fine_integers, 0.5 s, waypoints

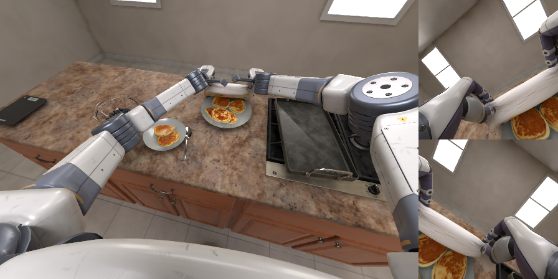R 830 -77 1066, 44 9 -89, 90 -2 44, 1, tips 17 36 125, 22 52 126, 2 51 126, -12 47 122, -28 49 110. L 833 103 1066, 51 -11 -86, -86 1 -51, 3, tips 16 -36 125, 21 -55 127, 5 -55 126, -12 -47 121, -28 -49 109. Base. Head 9 52. Camera 125 11 1509, 62 9 -78, 15 -99 0
83010,-7693,106613,20050,20049,5626,52,1652,3595,12455,2162,5202,12618,215,5090,12551,-1236,4662,12206,-2756,4906,10950,83288,10334,106617,-19208,19897,-6369,340,1577,-3648,12484,2102,-5499,12673,517,-5478,12634,-1249,-4725,12145,-2763,-4854,10925,0,0,0,1487,8995

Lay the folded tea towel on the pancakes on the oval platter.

77586,-7647,101433,21534,21367,3578,0,1907,6909,10896,1866,2956,11534,490,4126,12066,-1233,4644,12197,-2759,4982,10947,77887,10462,101408,-20960,21546,-3911,0,1912,-7077,10782,1925,-3234,11652,475,-4355,12013,-1229,-4743,12195,-2756,-4852,10925,1,1,1,1485,8995
